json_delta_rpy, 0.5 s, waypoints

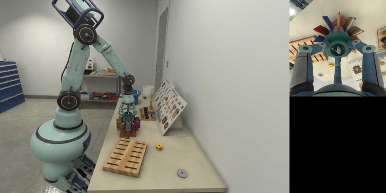R 308 116 161, 1 0 -100, 86 51 1, 49, tips 0 -32 146, 29 17 146, -27 16 146. Base. Camera 352 -807 612, 7 94 -33, 100 -6 5

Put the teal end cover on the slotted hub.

{"arm": {"position": {"x": 4.3, "y": 0.5, "z": -2.7}, "rotation": {"roll": 0.0, "pitch": -0.7, "yaw": 0.0}, "grip": 0.24, "thumb": {"thumb_x": 0.0, "thumb_y": 17.0, "thumb_z": -6.0}, "index": {"index_x": -20.7, "index_y": -12.6, "index_z": -8.7}, "middle": {"middle_x": 20.8, "middle_y": -11.6, "middle_z": -9.0}}, "base": {"forward": 0.0, "left": 0.1, "turn_left": 0.0}}
